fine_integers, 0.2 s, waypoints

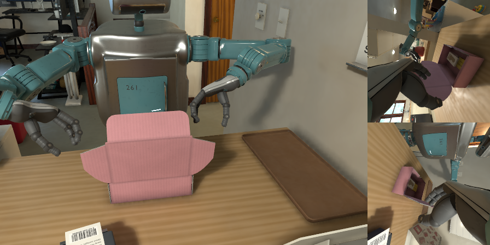R 632 -198 226, 42 57 -71, -80 60 0, 39, tips 15 20 124, 21 74 125, 4 74 125. L 532 181 212, 56 -19 -81, 7 98 -19, 68, tips 15 -5 124, 21 -88 125, 4 -89 125. Base. Camera 1239 -19 593, -87 15 -47, 16 99 1
63200,-19784,22642,-10715,21489,4473,3924,1519,1968,12404,2109,7383,12506,436,7401,12491,53156,18091,21220,161,25337,-2668,6805,1461,-533,12435,2105,-8810,12542,359,-8867,12494,0,0,0

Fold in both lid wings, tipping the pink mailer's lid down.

63221,-19791,22623,-10711,21493,4476,4048,1531,1977,12406,2109,7437,12481,442,7310,12456,58806,19195,22082,6164,23635,-3734,6930,1467,-543,12437,2103,-8829,12541,361,-8884,12497,-31,-3,0
